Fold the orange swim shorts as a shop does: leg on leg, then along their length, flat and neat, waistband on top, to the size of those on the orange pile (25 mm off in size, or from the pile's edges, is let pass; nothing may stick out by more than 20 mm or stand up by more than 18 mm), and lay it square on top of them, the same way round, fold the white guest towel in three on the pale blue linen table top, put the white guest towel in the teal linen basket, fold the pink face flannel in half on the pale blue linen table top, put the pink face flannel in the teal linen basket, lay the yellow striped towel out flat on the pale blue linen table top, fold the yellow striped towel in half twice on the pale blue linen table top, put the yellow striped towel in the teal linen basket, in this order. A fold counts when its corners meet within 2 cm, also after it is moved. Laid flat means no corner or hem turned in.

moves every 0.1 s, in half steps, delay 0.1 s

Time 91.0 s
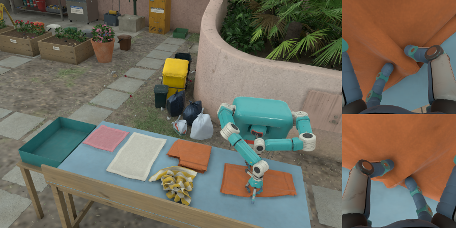C533 R647822528500600501596500473026t500482624i596500609m500522623r404500609e611746596 L662822581500600500404500527026t500519623i596500609m500479624r404500609e732749582

Rm500494500 Lt500494500m500506500
Rm500494499 Lt500494499m500506499
Rt500503499m500497499 Lt500493499m500502499
Rt500512495i498500502m500485493r501500501 Lt500493499
Rt500520489i495500504m500474484r504500503 Lt500497499m500503499
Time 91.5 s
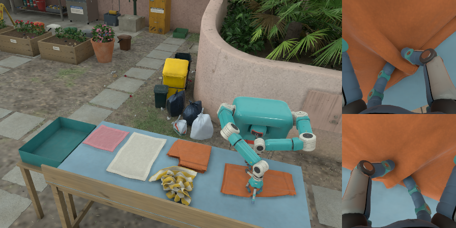C533 R647822528500600501596500473023t500483624i596500609m500519624r404500609e611746596 L662822581500600500404500527016t500513624i596500609m500483624r404500609e732749581

Rt500522486m500469478r506500505 Lt500491495i499500501m500516493r501500501
Ri495500504m500475482r505500504 Lt500483489i497500503m500528484r504500503
Ri495500504r505500504 Lt500478484i494500505m500533476r506500505
Rt500514490i495500504r505500504 Li493500505m500527479r505500504
Ri494500504r506500504 Li494500504m500526480r505500504
